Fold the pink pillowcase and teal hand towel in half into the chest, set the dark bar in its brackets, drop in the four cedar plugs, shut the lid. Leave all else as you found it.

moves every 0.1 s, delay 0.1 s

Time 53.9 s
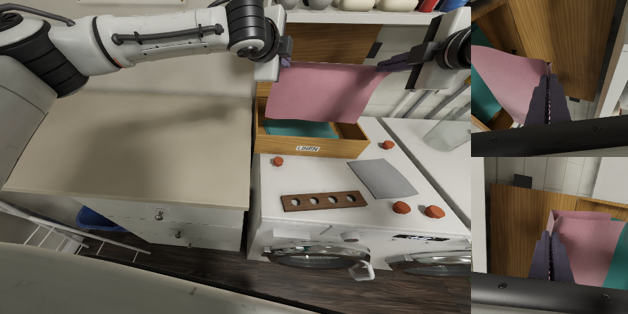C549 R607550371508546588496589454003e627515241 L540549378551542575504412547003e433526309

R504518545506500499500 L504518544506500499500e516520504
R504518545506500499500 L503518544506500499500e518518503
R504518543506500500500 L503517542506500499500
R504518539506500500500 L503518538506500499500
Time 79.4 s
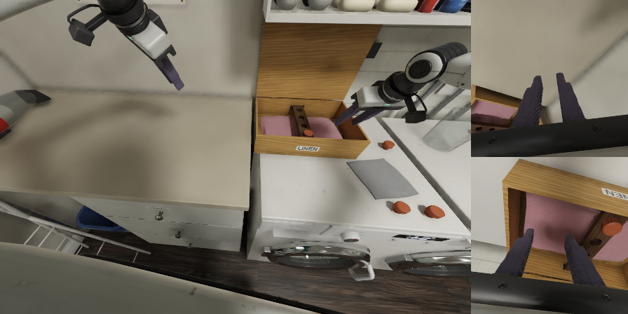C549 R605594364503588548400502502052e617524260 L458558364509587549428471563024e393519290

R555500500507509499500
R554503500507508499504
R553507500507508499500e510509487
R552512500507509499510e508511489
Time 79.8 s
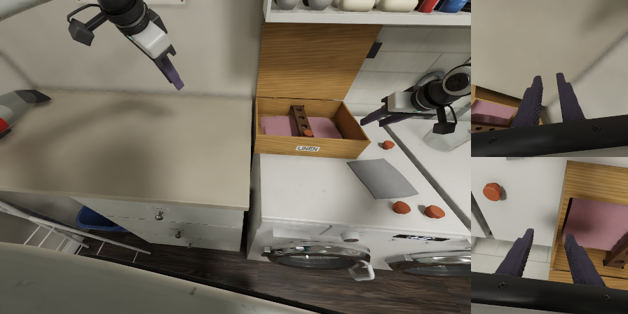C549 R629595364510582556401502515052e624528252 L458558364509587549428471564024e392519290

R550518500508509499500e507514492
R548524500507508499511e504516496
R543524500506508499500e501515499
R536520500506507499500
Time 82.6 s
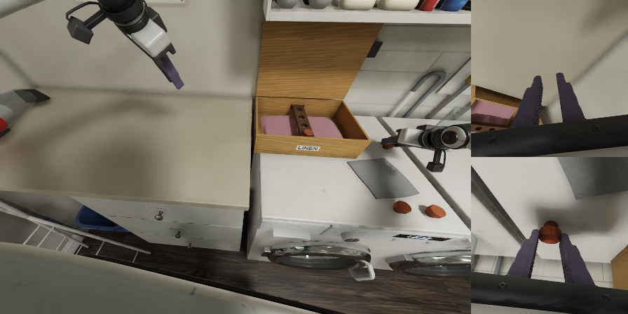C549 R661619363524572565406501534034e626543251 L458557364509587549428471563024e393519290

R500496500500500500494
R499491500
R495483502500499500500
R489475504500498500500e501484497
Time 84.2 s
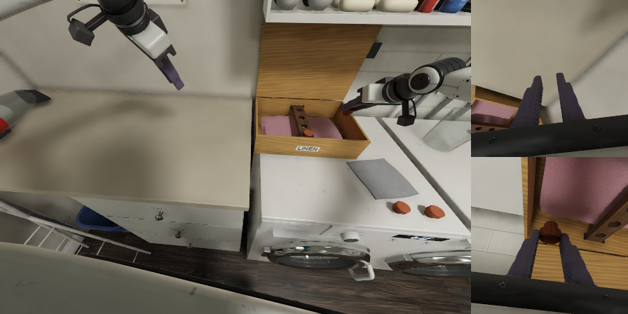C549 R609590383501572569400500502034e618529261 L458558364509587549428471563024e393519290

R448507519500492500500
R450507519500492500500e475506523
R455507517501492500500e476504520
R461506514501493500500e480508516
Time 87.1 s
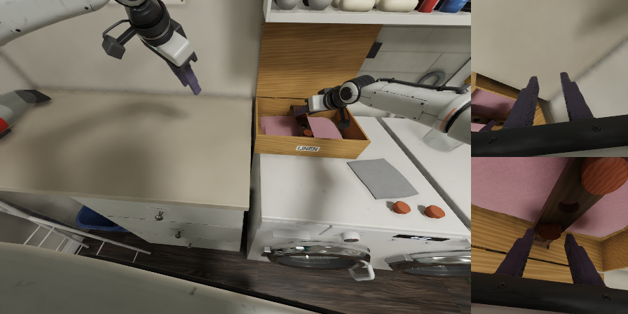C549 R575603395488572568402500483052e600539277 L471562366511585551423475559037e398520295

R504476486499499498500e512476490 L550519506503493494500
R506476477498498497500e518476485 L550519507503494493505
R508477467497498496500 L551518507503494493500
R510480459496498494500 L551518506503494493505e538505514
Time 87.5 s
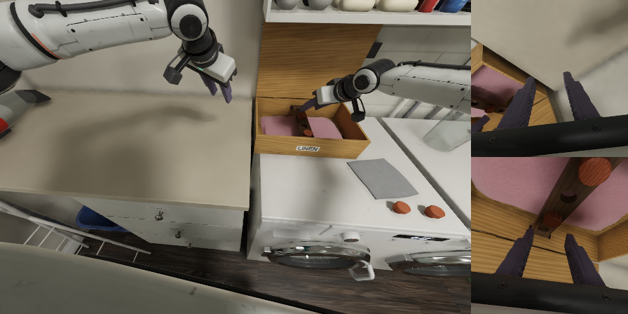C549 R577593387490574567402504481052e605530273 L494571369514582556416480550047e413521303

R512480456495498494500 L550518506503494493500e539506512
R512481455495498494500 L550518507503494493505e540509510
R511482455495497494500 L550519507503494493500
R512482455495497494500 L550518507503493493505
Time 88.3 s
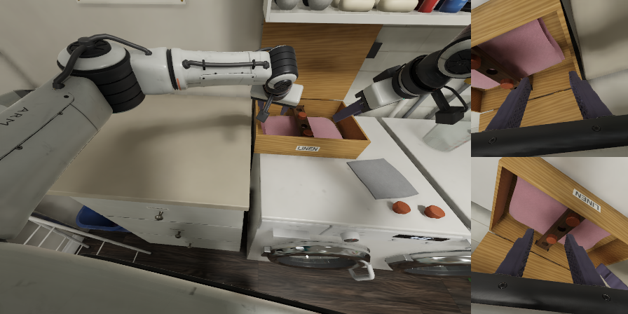C549 R587575348500582558405519473052e624514246 L538587374517575564405496531065e452531310

R512481455495498494500 L528510504502497496500
R512481455495498493500 L516506504502498498500
R510483460495498494500e507498474 L506502502
R508486466496498495500e505498478 L502500501
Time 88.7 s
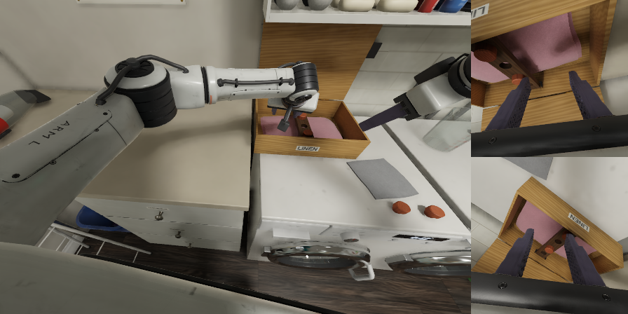C549 R592567328506585553409526469052e629514232 L549591376518572567403500526065e465537307

R507490476497499496500
R505494485497499498500
R502497493
hold
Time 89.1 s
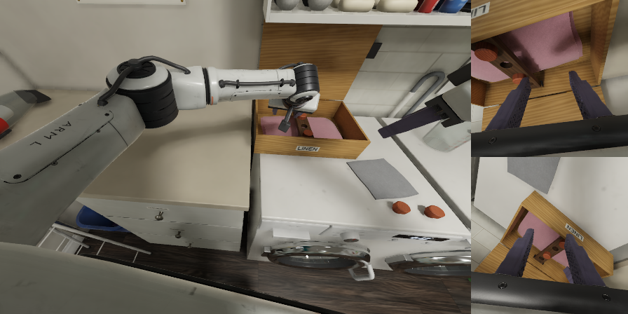C549 R595563319509586550411529466052e631514224 L549591376518572567403500526065e466537307

hold
hold
hold
B500500494
B500500484
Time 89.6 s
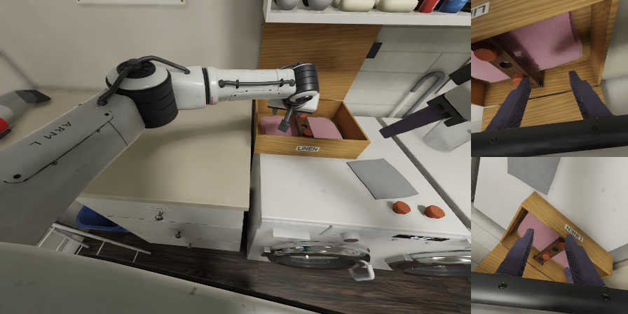C549 R595563319509587549411529466052e631514224 L549591376518572567403500526065e466537307

B500500473
R501500499 L501500499 B500500462
R501500499 L501500499 B500500452
R501500499 B500500443
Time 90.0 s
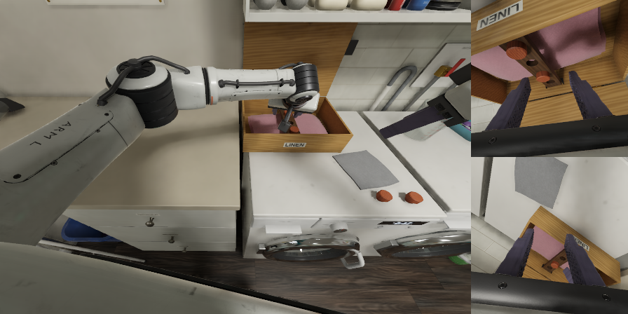C549 R595563318509587549411529466052e631514227 L549591376518572567403500526065e464537306

L501500500 B500500436
L501500500 B500500431
R500500499500501500500 B500500427
B500500424
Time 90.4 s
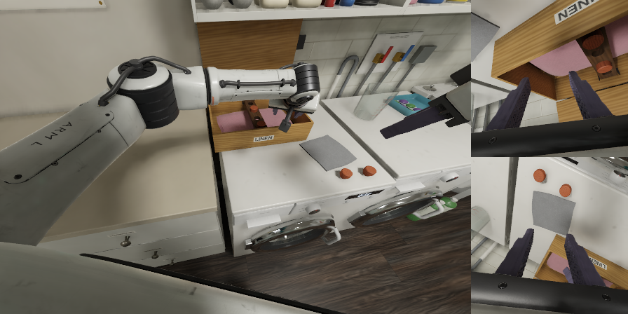C549 R595563318509586549410529466052e631514228 L549591376518572567403500526065e463537306

R501500500 L500499499 B500500423
B500500425
R500500500 B500500428
L500500501 B500500432
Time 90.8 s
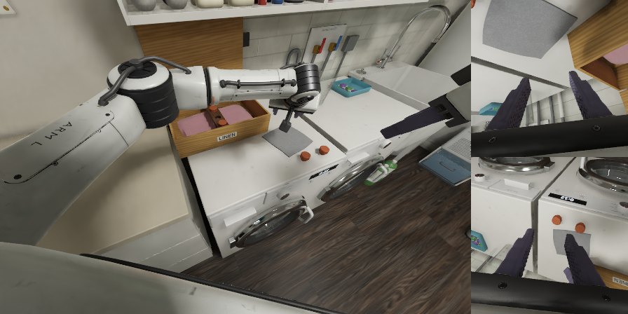C549 R595563318509586549410529467052e631514227 L549591375518572567403500526065e463537306

B500500438
B500500446
L499500500 B500500455
R499500501 B500500464
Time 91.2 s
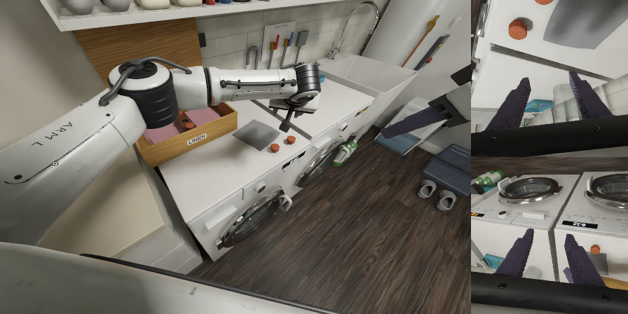C549 R595563318509586549410529467052e631514226 L550591376518572567403500526065e465537306

B500500475
R499500501 L499500501 B500500487
R498500501 L498500501
hold
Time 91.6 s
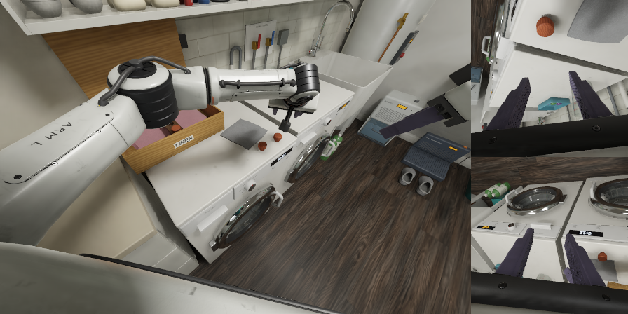C549 R595563319509586549410529467052e631514224 L549591376518572567403500526065e466537307

R500500500500499500500
hold
R501500500500500500500
hold
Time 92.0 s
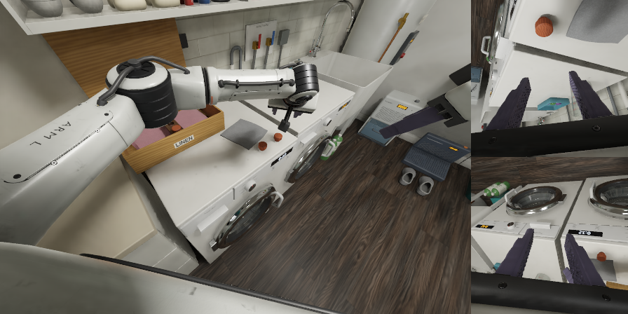C549 R595563319509586549410529466052e631514224 L549591376518572567403500526065e466537307

hold
hold
L500504500
L500510501
L500519501
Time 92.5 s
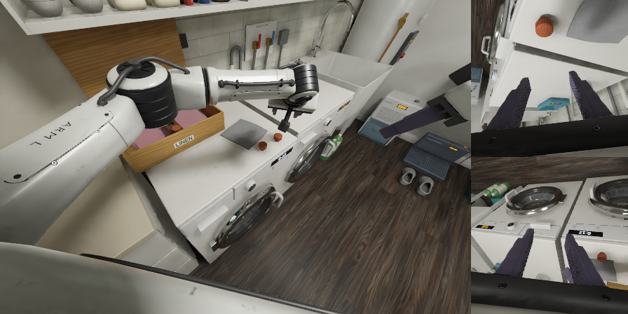C549 R595563319509586549410529466052e631514224 L549592376518572567403500526065e466537307

L500527501
L500529502500501500500
L500528502
L499521501
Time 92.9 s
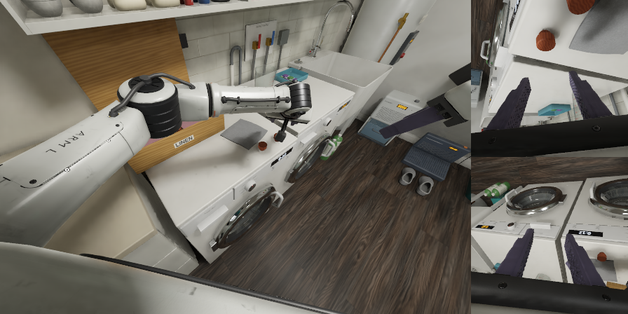C549 R595563319509586549410529466052e631514224 L549602377518572567404500526065e466543307

L499513500
L500506500
hold
hold
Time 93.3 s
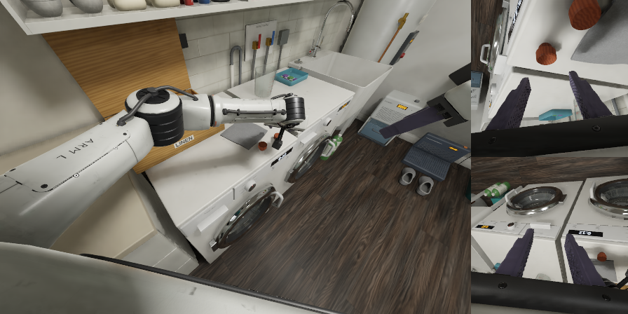C549 R595563319509586549410529466052e631514224 L549609377518572567404500527065e467547307

hold
hold
hold
L501500500
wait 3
L499504498
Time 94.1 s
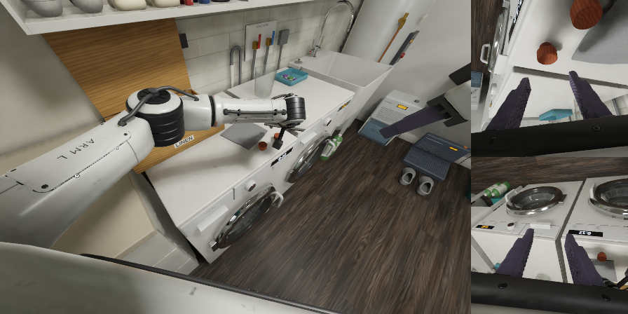C549 R595563319509586549410529466052e631514224 L549609377519572567404500527065e467547306

L499510497500500500493e500501500
L498518497
L498521498
L499519499
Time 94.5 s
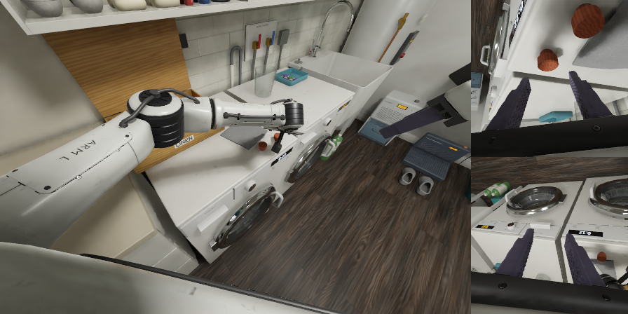C549 R595563319509586549410529466052e631514224 L549613376519572567404500527065e467549306

L500512499
L500506499
hold
hold
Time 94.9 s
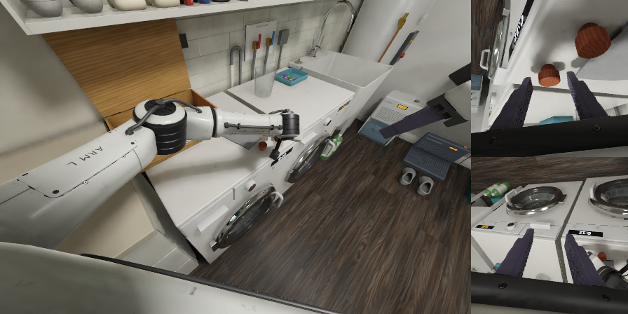C549 R595563319509586549410529466052e631514224 L548619375519572567404500527058e467552306

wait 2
L500500500499500499472
hold
L500500500500500500500
L500500500
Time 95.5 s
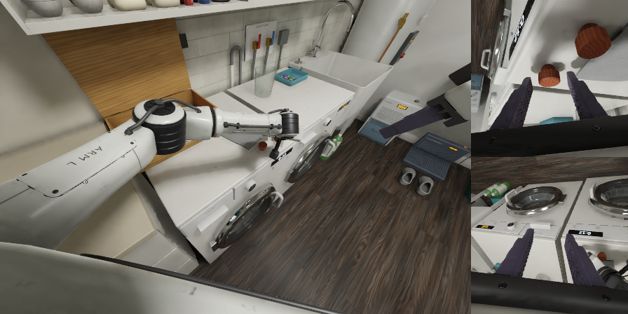C549 R595563319509586549410529466052e631514224 L548619375519572566404501527050e467552306

hold
hold
L500498501
L500494501500500500494
L497488501
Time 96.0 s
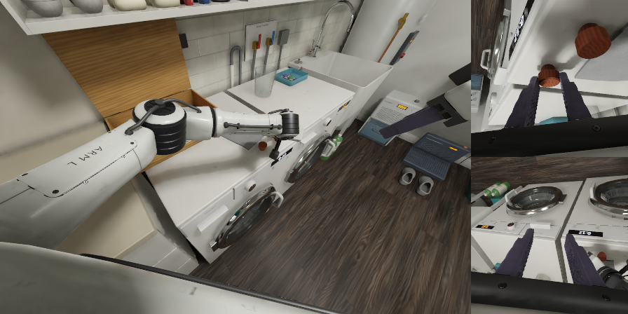C549 R595563319509586549410529466052e631514224 L548619376519572567404500527034e467552306

L491482502500499500500
L482478504500497500500
L472476507500495500500e479483508
L462477509500494500500e470480508
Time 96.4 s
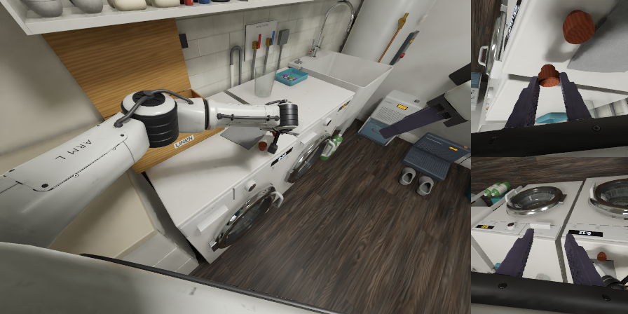C549 R595563319509586549410529466052e631514224 L543610377517572567403501524034e460546309

L455478511499493501500
L452479512499492501500
L452480511500492500500
L452480511500493500500e466486501
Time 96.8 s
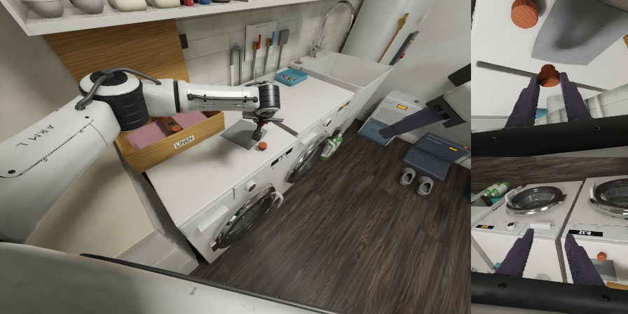C549 R595564319509586549410529466052e632514224 L525602381510572568401500515034e448541311

L452480512500493500500
L451482512500492500500
L450486512500492501500
L450491512499492501500e472493495
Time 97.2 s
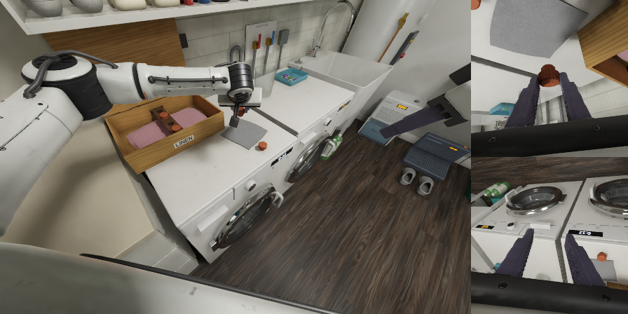C549 R595563319509586549410529466052e631514224 L504593386503572569400501504034e433536311

L449495513499492500500e473493494
L448498512500492500500
L448501512500492501500
L448501513500492500500
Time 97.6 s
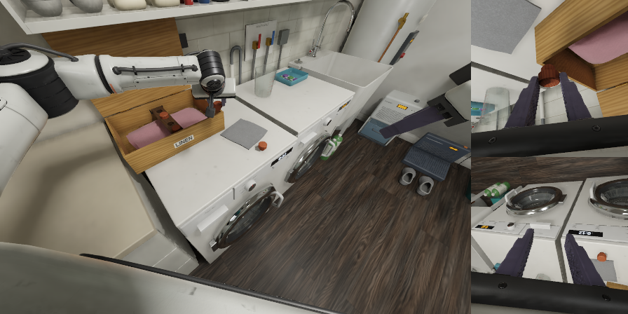C549 R595563319509586549410529466052e631514224 L481590392495572569400500492034e420534308

L447503513500492500500e476500491
L447504512500493501500
L448504512500493501500
L448506512500492500500
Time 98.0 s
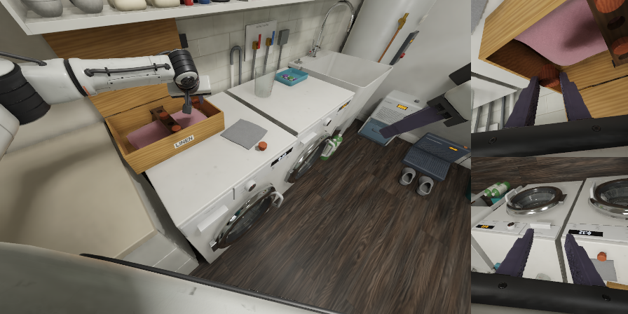C549 R595563319509586549410529466052e631514224 L458591397486572568402500480034e409535304

L449506513501492500500
L448505512501493500500e486503493
L448505512500493500500e489500494
L451505511500493500500
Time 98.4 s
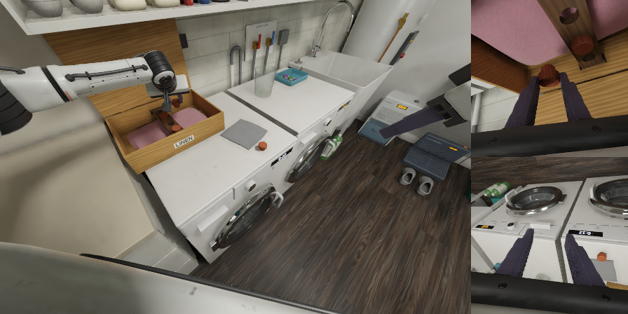C549 R595563319509586549410529466052e631514224 L435594403479572566405500469034e402537300

L457505510500493500500
L467504508500495500500
L478501505500497501500
L488500502501498501500
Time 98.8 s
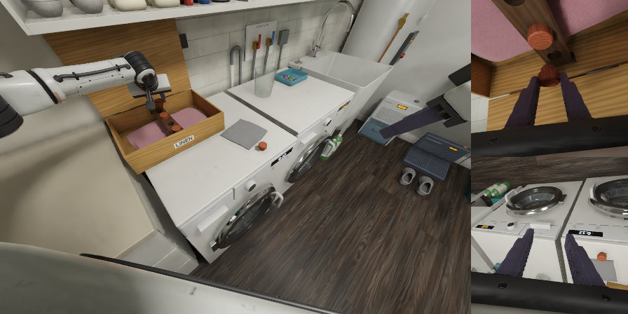C549 R595563319509586549410529466052e632514224 L416596407473573563408500460034e399539299

hold
hold
L500500500
hold
L501503500
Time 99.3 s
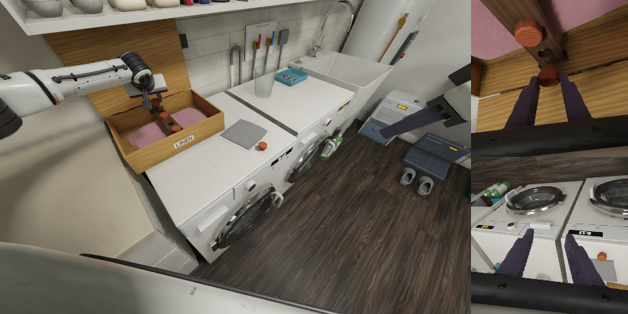C549 R595563319509586549410529466052e631514224 L413596408471572563409500459034e399539299

L501507499
L501512499
L501515498
L501514499
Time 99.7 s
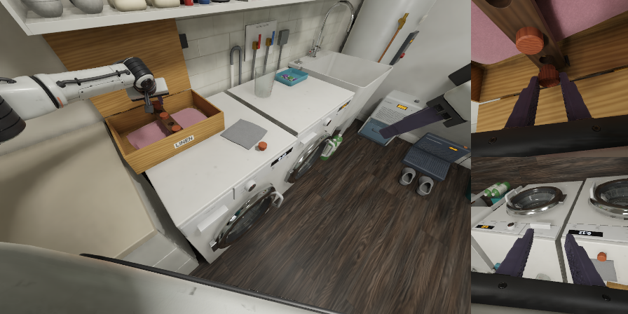C549 R595563319509586549410529466052e631514224 L413600408471572563409500459034e399540299

L501513499
L500510500e501500501
L500508500
L500504500
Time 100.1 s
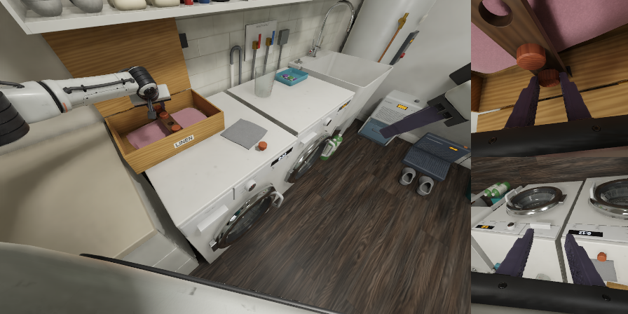C549 R595563319509586549410529466052e631514224 L413605407471572563409500459034e399541299

hold
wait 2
L500500500500500500518
hold
hold
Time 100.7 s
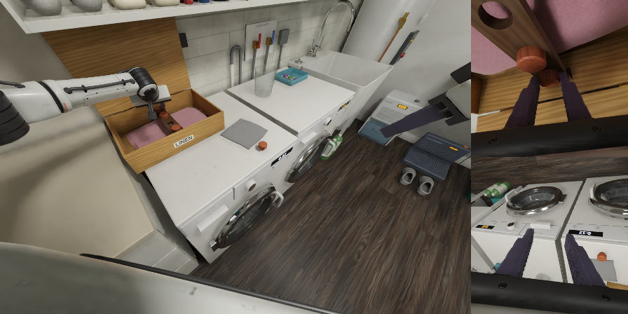C549 R595563319509586549410529466052e631514224 L413605407471572563409500459034e399541299

hold
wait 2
L500498500
L500494500
L502488499
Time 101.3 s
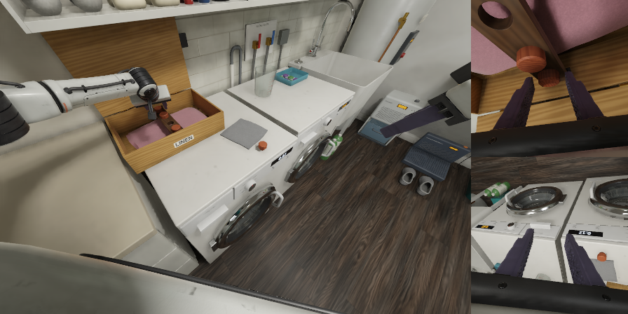C549 R595563319509586549410529466052e631514224 L413605407471572563409500459052e399541299

L505483498499500499500
L512481496
L522482492499501500500
L533487488498501500500
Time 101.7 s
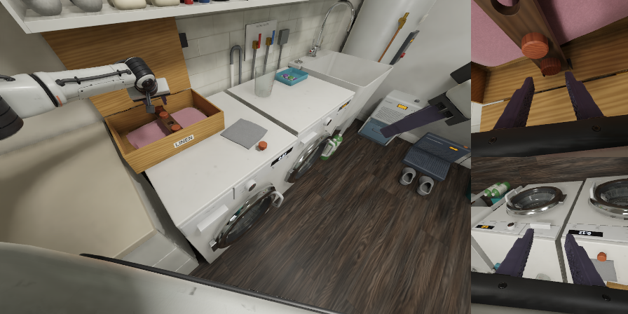C549 R595563319509586549410529466052e631514224 L416598406472573563409500459052e399539299

L542492485498501499500
L548496482498501499500e514493508
L550497481498501499500e518492510
L550498481497501499500e520494510
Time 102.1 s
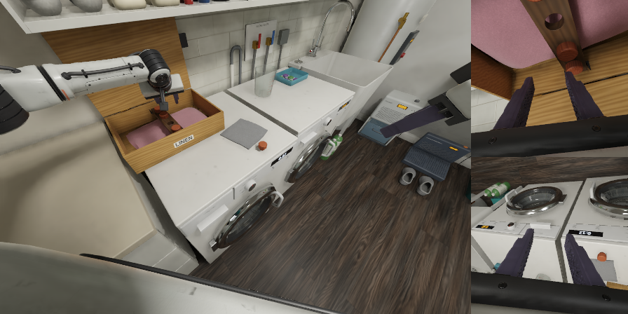C549 R595563319509586549410529466052e631514224 L433594400474574561408500460052e403536301

L549498481497501499500e523497511
L550498481497501499500e524498510
L550498481497501499500e527496510
L550499481497501499500
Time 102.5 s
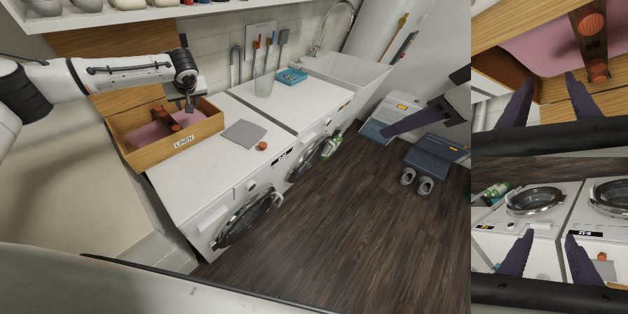C549 R595563319509587549410529466052e631514224 L456593391475577559408500462052e413535306

L549499482498501499500
L549501482498501499500
L550503481497501499500e535498506
L550506481497501499504
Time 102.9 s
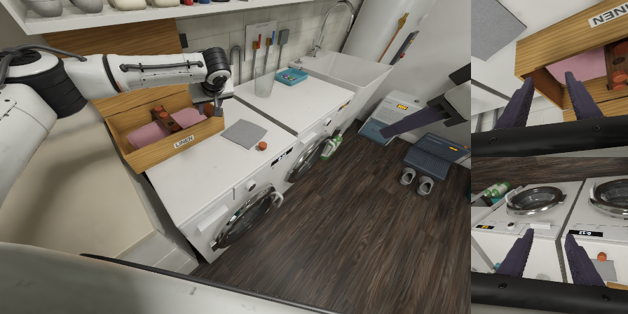C549 R595563319509586549410529466052e631514224 L478593383477579557407500463052e427534310

L548509482498501499500
L548513482498501498508
L547516482498501498500
L547518482498502499503e539508497
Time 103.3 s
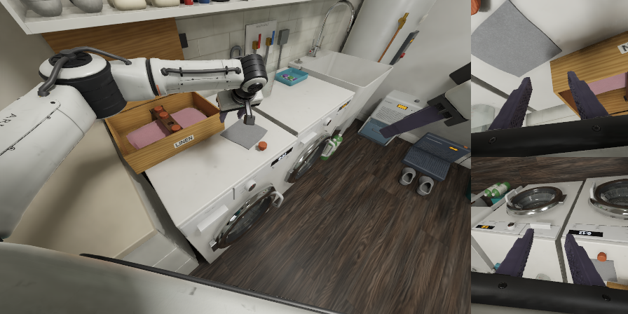C549 R595563319509586549410529466052e631514224 L499597374479582554407500464060e443536311

L547517483498502499500e541508495
L544516483498501499500e539509493
L539515485498501499500e535508491
L531512489
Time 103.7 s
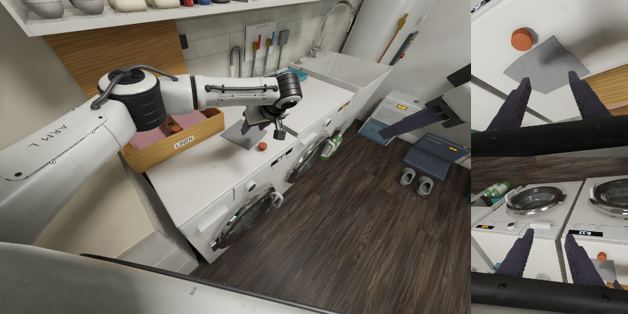C549 R595564319509587549410529466052e631514224 L520605366481584551406500466063e461541308

L521507493499501499500
L511504496
L504501498
hold
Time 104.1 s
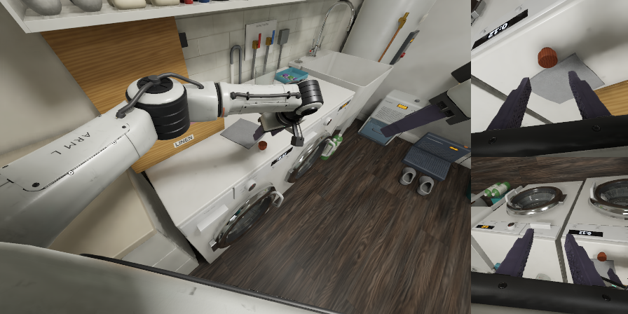C549 R595562319509586549410529466052e631514224 L530608363482585550406500467063e471542305

hold
hold
L499505500
L499512500500500500495
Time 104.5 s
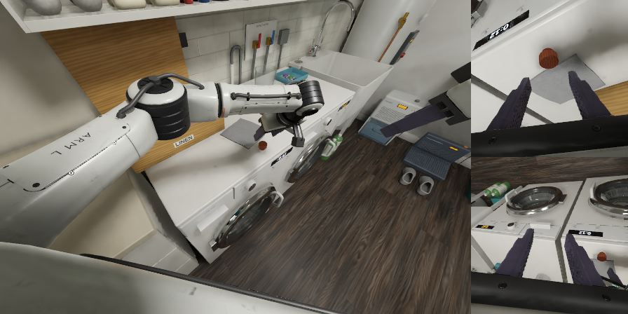C549 R595562319509586549410529466052e631514224 L530609363483585550406500467063e471542305

L499520499
L499524499
L499519499501500500500
L500513499
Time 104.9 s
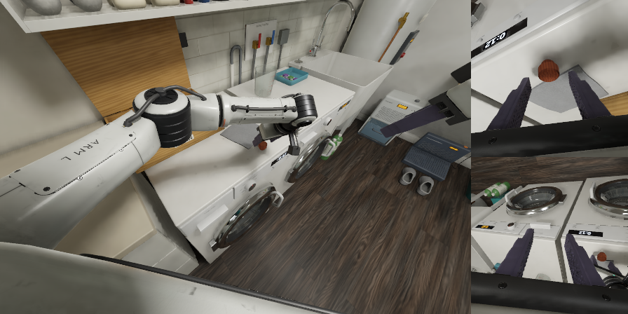C549 R595562319509586549410529466052e631514224 L529617362482585550406500467059e471546305

L500506500
hold
hold
hold
L500500500
hold
hold
L500500500500500500472
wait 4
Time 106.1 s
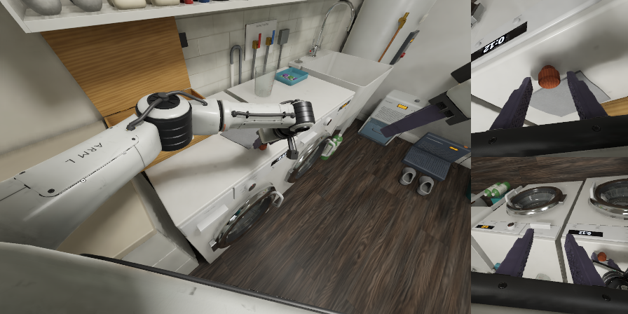C549 R595562319509586549410529466052e631514224 L529619362483585550406500467058e471548305

hold
hold
hold
L500498500
L500494500500500500494
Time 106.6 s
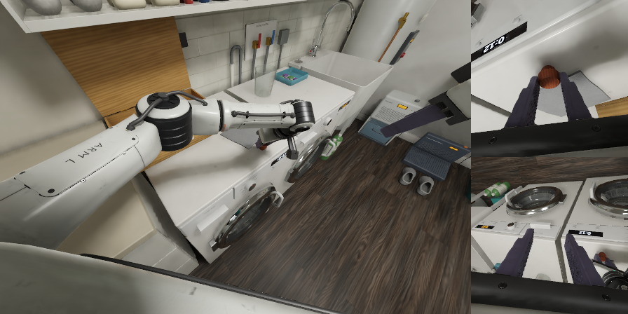C549 R595562319509586549410529466052e631514224 L529619362483585550406500467035e471548305

L497488501
L491482502
L482478504e480483508
L473476506500499500500
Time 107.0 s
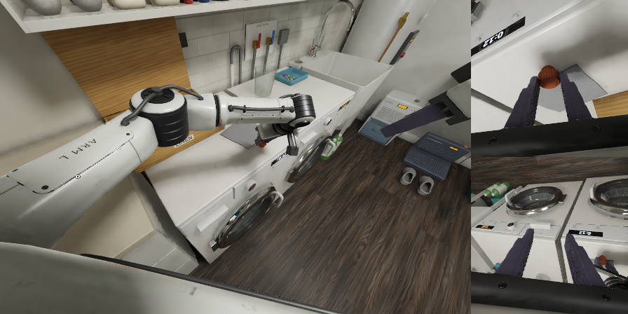C549 R595562319509586549410529466052e631514224 L528614363483585551406500467035e468546306

L464476508
L457478510499498500500
L454478511
L453478511e458486503
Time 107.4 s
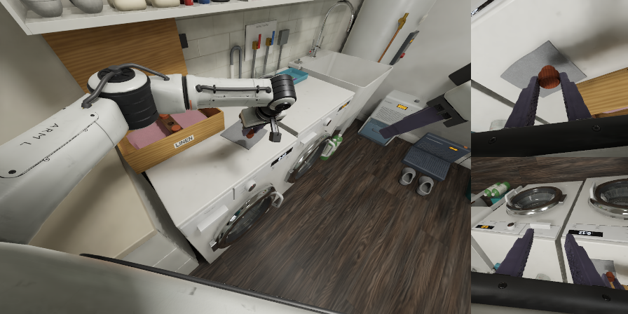C549 R595563319509586549410529466052e631514224 L512604366483585550406501466035e453540310

L453478511500498501500e461485500
L453479511e463489498
L453482511499498500500e461490495
L452486511
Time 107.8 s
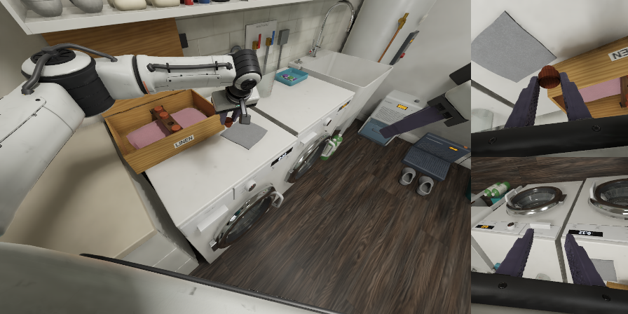C549 R595563319509586549410529466052e631514224 L492594371481585550407501464035e434534311

L451491511500499501500
L450495512500498501500
L449498512500498500500
L449501512e466501487
